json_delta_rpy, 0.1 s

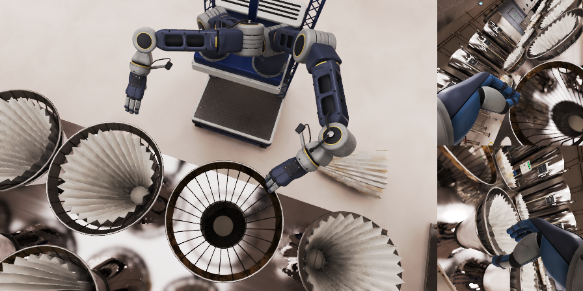R 700 -230 1131, 22 -24 -94, 96 21 17, 53, tips 12 6 104, 18 72 105, 4 72 105, -10 72 102. L 827 264 1195, 23 -22 -95, -73 60 -32, 0, tips 10 -36 102, 19 -40 105, 3 -42 105, -10 -51 102. Camera 1039 190 1985, -32 -12 -94, -33 94 -1

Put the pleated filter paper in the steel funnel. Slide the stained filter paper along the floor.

{"left": {"index": {"index_x": 0.8, "index_y": -1.8, "index_z": 0.6}}}
